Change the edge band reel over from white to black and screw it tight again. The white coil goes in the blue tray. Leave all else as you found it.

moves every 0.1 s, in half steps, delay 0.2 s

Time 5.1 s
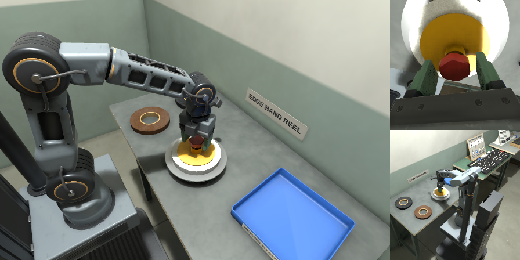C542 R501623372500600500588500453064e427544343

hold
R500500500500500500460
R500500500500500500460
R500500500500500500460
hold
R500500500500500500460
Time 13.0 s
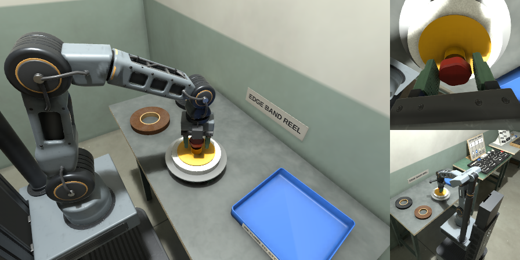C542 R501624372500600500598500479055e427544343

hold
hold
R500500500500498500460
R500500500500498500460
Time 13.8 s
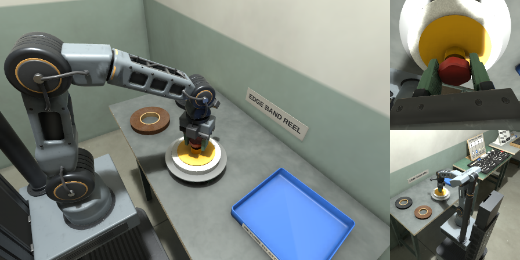C542 R501624372500600500591500460045e427544343

R500500500500476500490
R500500500500432500490
R500500500500402500500
R500498500500390500500
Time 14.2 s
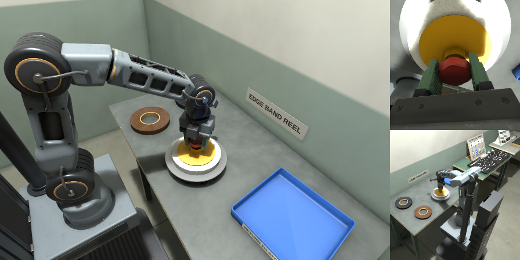C542 R501624372500600500598500480045e427544343

R500498500500388500500
R501498498500388500500
R501498498500388500500
R501498498500388500500
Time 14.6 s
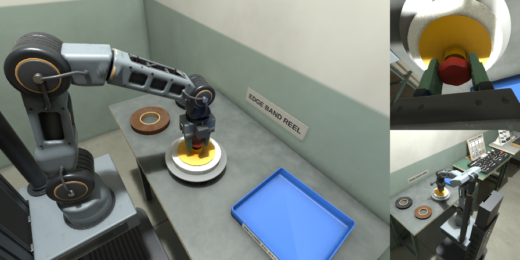C542 R501624372500600500583500556045e427544343

R500498500500388500500
R500498500500386500500
R500498500500388500500
R500498500500388500500
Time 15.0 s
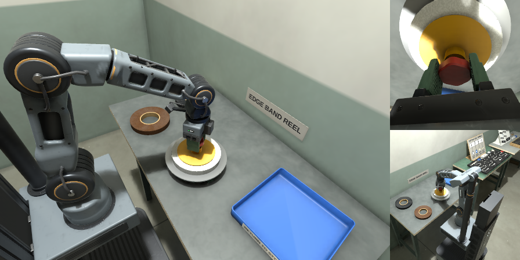C542 R500624372500600500517500599045e427544343

R500496500500388500500
R500496500500388500500
R500496500500388500500
R500496500500390500500
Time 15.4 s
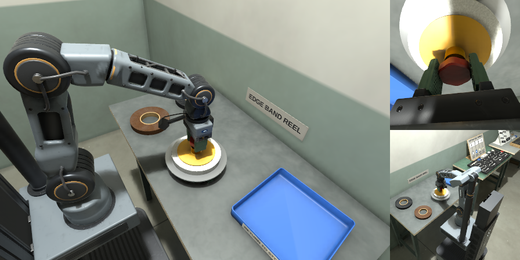C542 R500624372500600500440500580045e427544343

R500496500500390500500
R500496500500388500500
R500496500500388500500
R500496500500388500500
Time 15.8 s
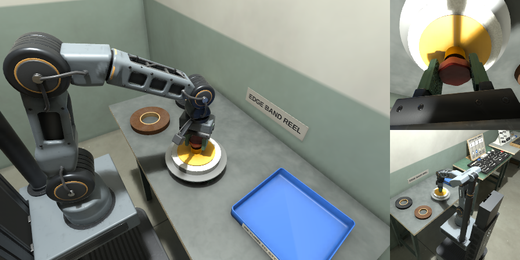C542 R501624372500600500401500513045e427544343

R500496500500388500500
R500494500500388500500
R500494500500388500500
R500494500500390500500
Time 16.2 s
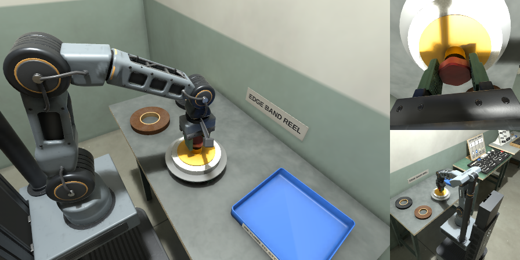C542 R501624372500600500422500437045e427544343

R500494500500388500500
R500494500500388500500
R500494500500412500500
R500494500500454500500
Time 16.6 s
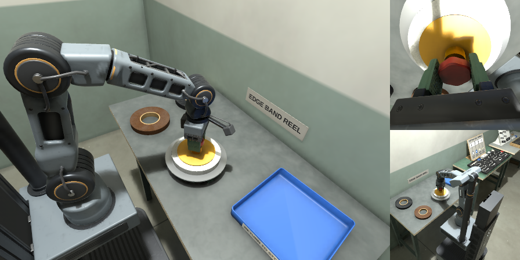C542 R501624372500600500491500400045e427544343

hold
hold
hold
R500494500500500500510
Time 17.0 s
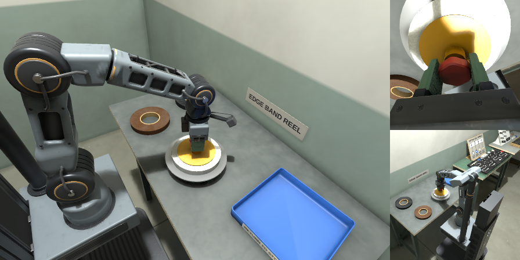C542 R501624372500600500511500401045e427544343

hold
hold
hold
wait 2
R498502499499524502500
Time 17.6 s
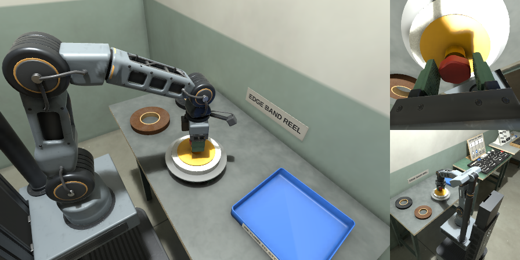C542 R501623372500600500511500401055e427544343

R498502499499568502500
R500500500500600500500
R500500500500610500500
R500500500500610500500
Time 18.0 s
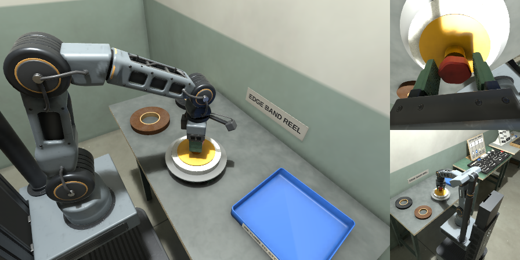C542 R501623372500600500461500408055e427544343

R500502500500612500500
R500500500500612500500
R500500500500612500500
R500500500499612502500
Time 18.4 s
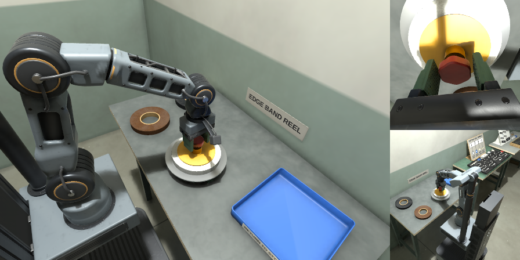C542 R501623372500600500411500455055e427544343

R500502500499612502500
R500500500500612500500
R500500500498612499500
R500500500500612500500
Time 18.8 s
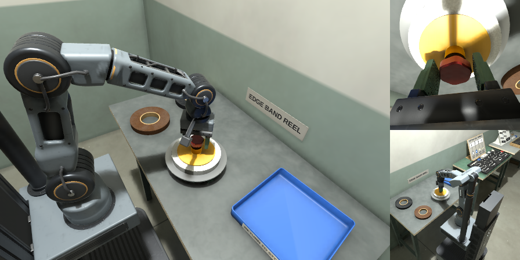C542 R501623372500600500406500533055e427544343

R500500500500612500500
R500500500500610500500
R500500500500612500500
R500502500500612500500
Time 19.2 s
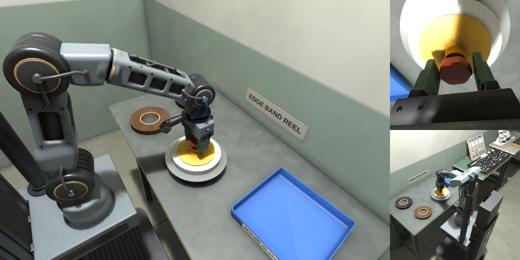C542 R501623372500600500468500595055e427544343

R500500500500612500500
R500500500500612500500
R500500500500612500500
R500500500500610500500
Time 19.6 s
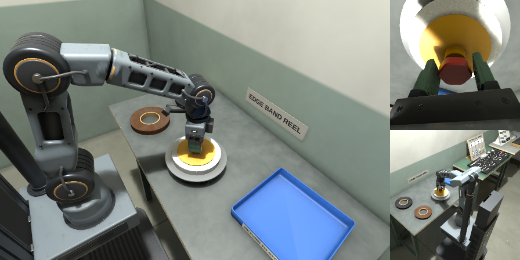C542 R501623372500600500546500589055e427544343

R500500500500610500500
R500500500500612500500
R500502500500612500500
R500502500500612500500
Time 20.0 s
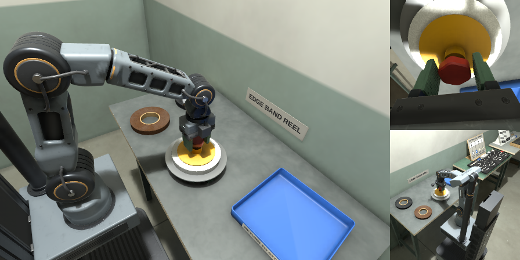C542 R501623372500600500596500528055e427544343

R500500500500612500500
R500500500500588500500
R500500500500544500500
hold
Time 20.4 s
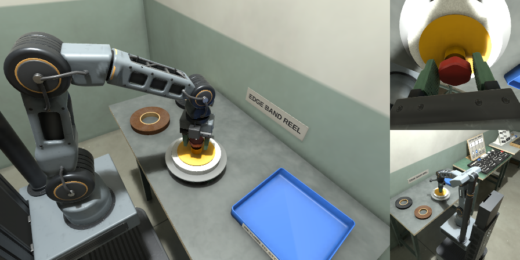C542 R501624372500600500593500464055e427544343

R500500500500500500500
R500500500500500500460
R500500500500500500460
R500500500500500500460
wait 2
R500498500500500500460
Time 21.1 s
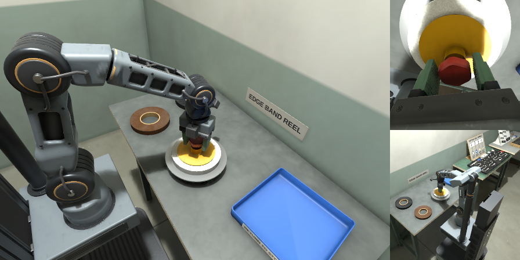C542 R501624372500600500591500460047e427544343

R500498500500500500490
R500498500500500500490
R500498500500476500490
R500498500500432500500
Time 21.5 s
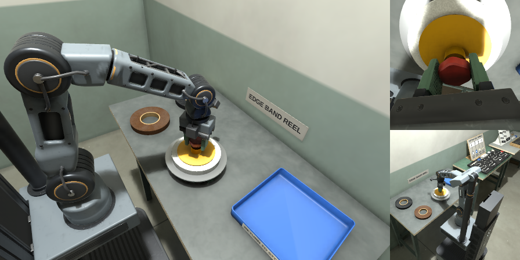C542 R501624372500600500592500461045e427544343

R500498500500400500500
R500498500500390500500
R500498500500388500500
R500498500500388500500
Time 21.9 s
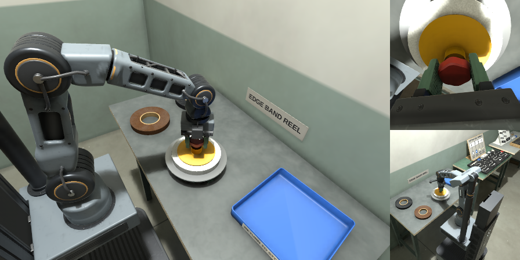C542 R501624372500600500598500519045e427544343

R500498500500388500500
R500498500500388500500
R500496500502388501500
R500496500502388501500
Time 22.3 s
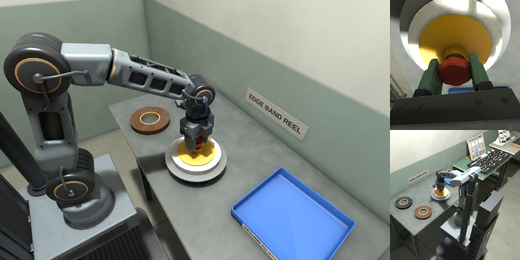C542 R501624372500600500554500584045e427544343

R500496500500388500500
R500496500500388500500
R500496500502388501500
R500496500502388501500
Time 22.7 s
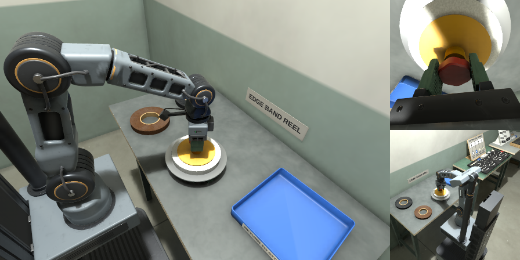C542 R501624372500600500477500597045e427544343

R500496500500388500500
R500496500500388500500
R500494500502390501500
R500494500502388501500
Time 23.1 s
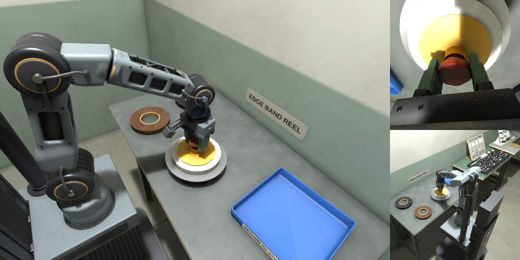C542 R501624372500600500409500542045e427544343

R500494500500388500500
R500494500500388500500
R500494500499388502500
R500494500499390502500
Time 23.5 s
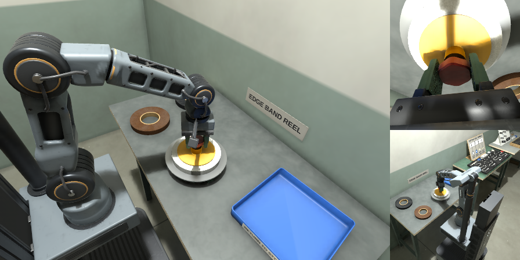C542 R501624372500600500404500473045e427544343

R500494500499388502500
R500494500499388502500
R500494500500388500500
R500494500500388500500
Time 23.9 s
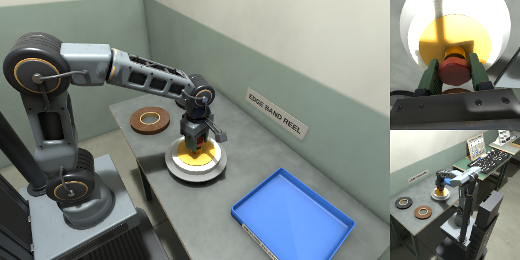C542 R501623372500600500453500412045e427544343

R500492500500412500500
R500494500500456500500
R500494500500488500500
hold
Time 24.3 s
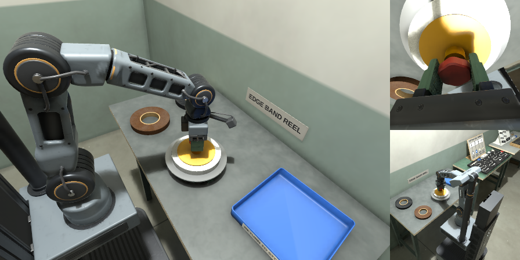C542 R501623372500600500511500401045e427544343

hold
R500494500500500500510
hold
hold
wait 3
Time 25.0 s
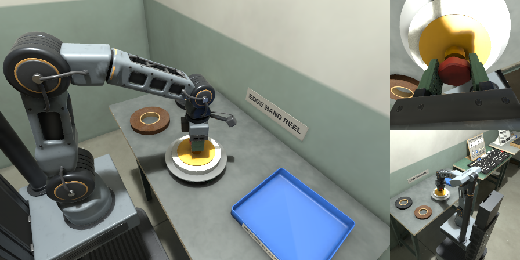C542 R501623372500600500511500401052e427544343

R500502500499524502500
R498500499499566502500
R500500500500598500500
R500502500500610500500
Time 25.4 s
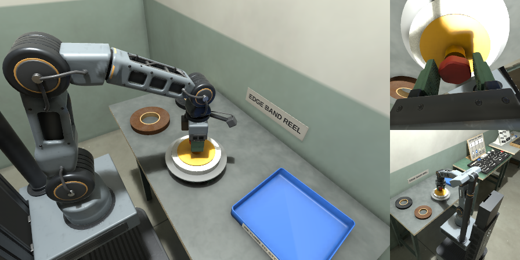C542 R501623372500600500490500400055e427544343

R500502500500614500500
R500500500500614500500
R500500500500612500500
R500500500500612500500
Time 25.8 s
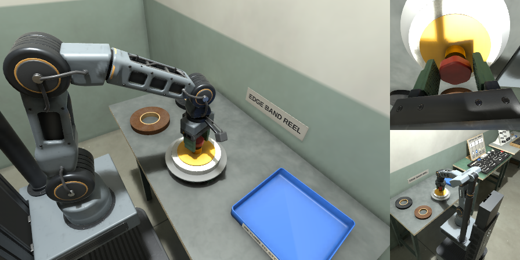C542 R501623372500600500416500446055e427544343

R500500500499610502500
R500500500499612502500
R500502500500612500500
R500502500500612500500
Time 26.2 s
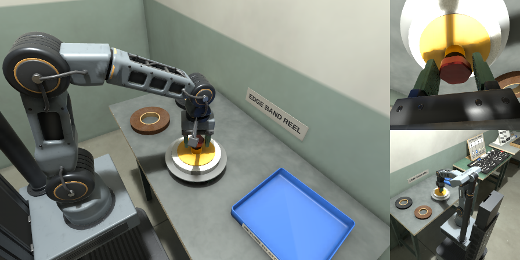C542 R501623372500600500401500513055e427544343

R500500500500612500500
R500500500500612500500
R500500500500610500500
R500500500500612500500
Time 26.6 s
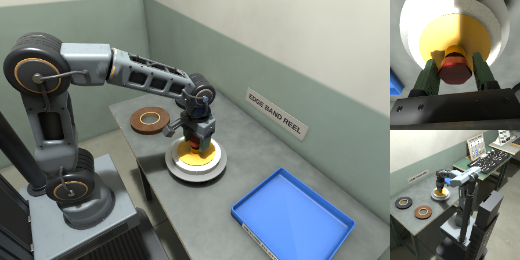C542 R501623372500600500441500581055e427544343

R500500500500612500500
R500500500500612500500
R500500500500612500500
R500500500499612502500
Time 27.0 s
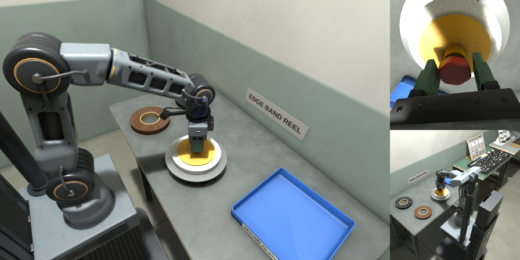C542 R501623372500600500517500598055e427544343

R500500500499612502500
R500500500500610500500
R500500500500610500500
R500500500500612500500
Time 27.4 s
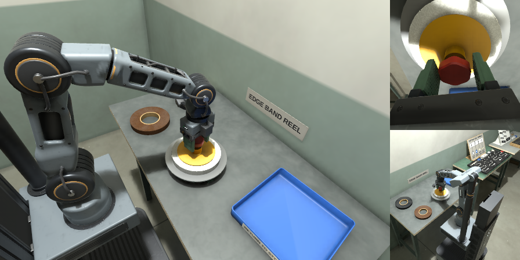C542 R501623372500600500583500556055e427544343

R500502500500612500500
R500502500498612499500
R500500500498588499500
R500500500500544500500
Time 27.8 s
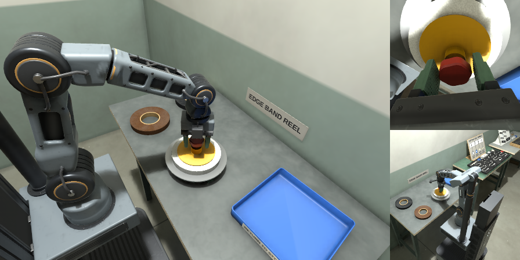C542 R501623372500600500598500478055e427544343

hold
hold
R500500500500500500460
R500500500500500500460
R500500500500500500460
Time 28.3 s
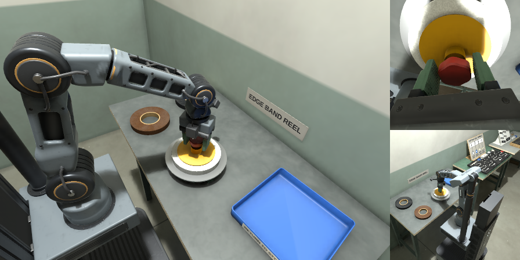C542 R501623372500600500591500460055e427544343

hold
hold
R500498500500500500460
R500498500500500500490
R500498500500500500490
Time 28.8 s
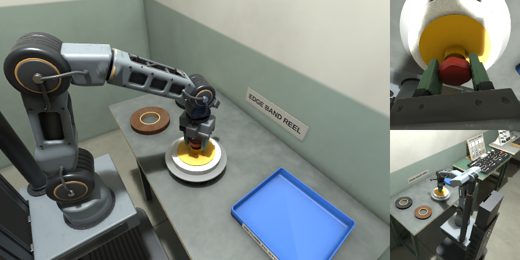C542 R501623372500600500591500460045e427544343

R500498500500476500490
R500498500500432500500
R500498500500400500500
R500498500500390500500
R500498500500390500500
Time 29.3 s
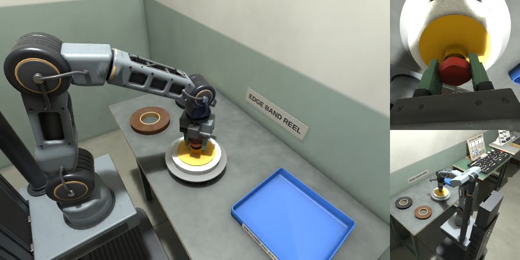C542 R501623372500600500599500490045e427544343

R500498500500388500500
R500498500500388500500
R500498500500388500500
R500496500502388501500
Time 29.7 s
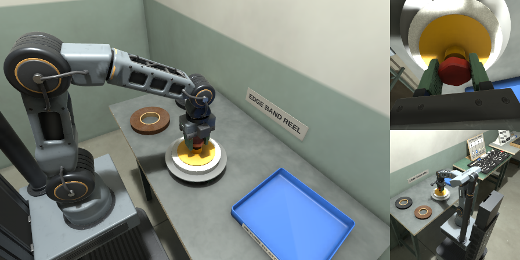C542 R501623372500600500577500564045e427544343

R500496500502388501500
R500496500500388500500
R500496500500388500500
R500496500502388501500
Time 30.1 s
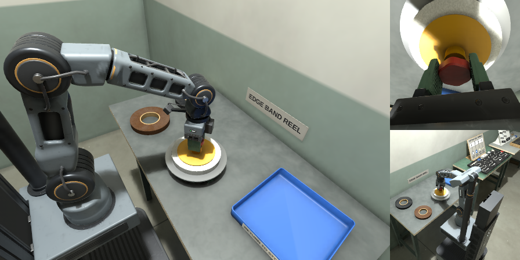C542 R501623372500600499497501600045e427544343

R500496500502388501500
R500496500502390501500
R500496500502388501500
R500494500502388501500
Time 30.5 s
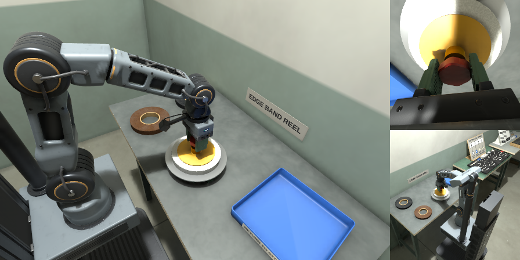C542 R501623372500600500433500574045e427544343

R500494500500388500500
R500494500500388500500
R500494500500388500500
R500494500499388502500
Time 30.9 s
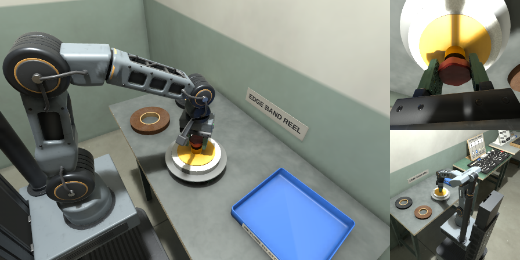C542 R501623372500600500400500503045e427544343

R500494500499388502500
R500494500499388502500
R500494500499390502500
R500494500500390500500
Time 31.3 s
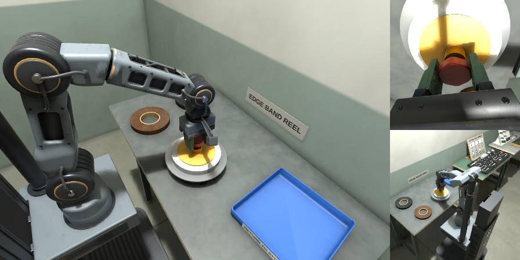C542 R501623372500600500436500423045e427544343

R500492500500388500500
R500492500500412500500
R500494500500454500500
hold
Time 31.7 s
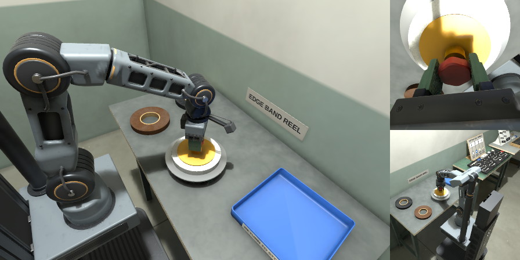C542 R501623372500600500505500400045e427544343

R500494500500498500500
hold
hold
R500494500500500500510
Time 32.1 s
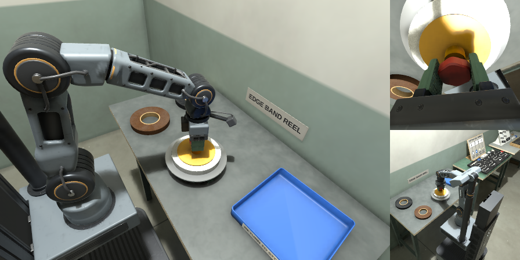C542 R501623372500600500511500401045e427544343

hold
hold
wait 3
R500502500499524502500
R498500499499568502500
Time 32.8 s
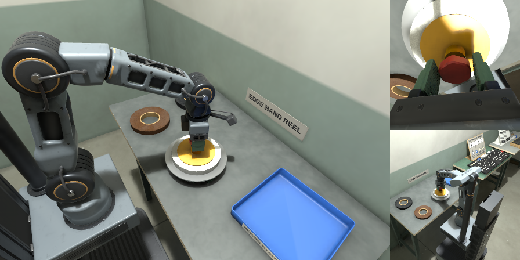C542 R501622372500600500511500401055e427544343

R500500500500600500500
R500500500500610500500
R500502500500610500500
R500502500500612500500
